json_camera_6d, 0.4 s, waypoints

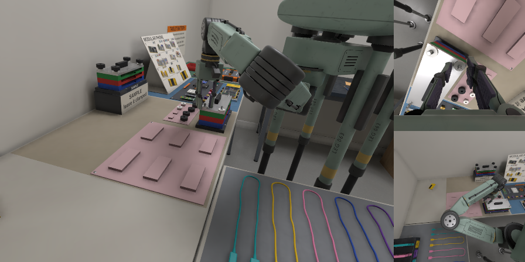R 31 -104 820, -9 88 46, -96 4 -26, 33. Base. Camera 381, 9 -88 -46
{"arm": {"position": [0.031, -0.104, 0.820], "rotation": [0.251, 0.469, -0.847, -0.964, 0.039, -0.264], "gripper": 0.033}, "base": [0.000, 0.000, 0.000]}

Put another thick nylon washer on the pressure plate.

{"arm": {"position": [0.031, -0.122, 0.814], "rotation": [0.208, 0.470, -0.858, -0.974, 0.019, -0.227], "gripper": 0.033}, "base": [0.000, 0.000, 0.000]}
